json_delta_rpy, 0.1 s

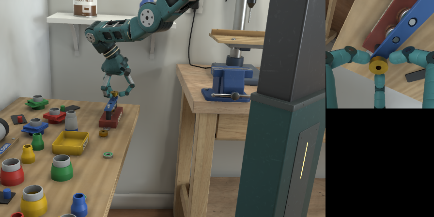R 550 27 72, 5 0 -100, 66 75 4, 35, tips 0 -26 136, 22 13 136, -23 13 137. Base. Camera -500 880 501, 65 -69 -33, -72 -70 6

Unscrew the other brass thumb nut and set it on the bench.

{"arm": {"position": {"x": -0.2, "y": -0.9, "z": -0.1}, "rotation": {"roll": 0.6, "pitch": -0.4, "yaw": -12.3}}}
